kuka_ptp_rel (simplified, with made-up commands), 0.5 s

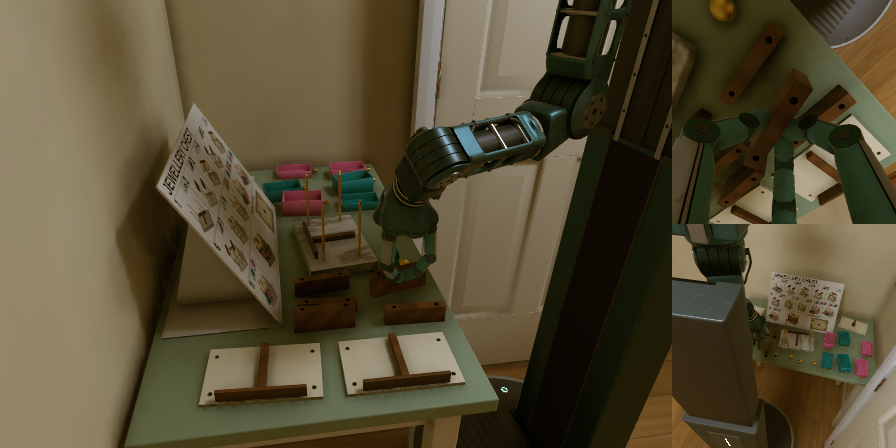R joints -19 -5 96 -39 -99 -81, 343 18 869, 0 0 -100, -12 99 0, 7, tips 0 -23 152, 5 3 148, -5 3 148. Torso joints 838. Base. Camera 592 627 1331, -19 -85 -49, -97 23 -1

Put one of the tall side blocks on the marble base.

PTP_REL {A1 5.81, A2 1.55, A3 16.35, A4 -3.09, A5 -9.96, A6 -15.86}
GRIP(27.2)
